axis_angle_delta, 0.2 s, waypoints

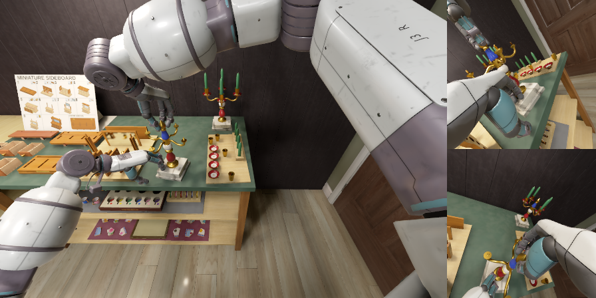R 795 -43 246, 0 0 -100, 59 -81 -1, 15, tips 19 40 152, 35 74 154, 9 77 154. L 770 40 43, 13 -34 -93, -29 88 -36, 61, tips 22 -17 153, 30 -99 155, 6 -99 154. Base. Head -24 40. Camera 217 -34 564, 70 -32 -63, -41 -91 0

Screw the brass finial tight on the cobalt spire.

right position: 0.2 -0.1 -0.2; rotation: 0.00 0.00 1.00 4.0; gripper: 1.5; thumb: 0.0 0.0 0.0; index: 0.0 0.0 0.0; middle: -0.1 0.1 0.0
left position: -0.1 0.0 -1.7; rotation: 0.76 0.65 -0.01 2.7; gripper: 4.6; thumb: 0.0 0.1 0.0; index: 0.0 0.0 0.0; middle: 0.0 0.9 0.1
base: 0.0 0.0 0.0
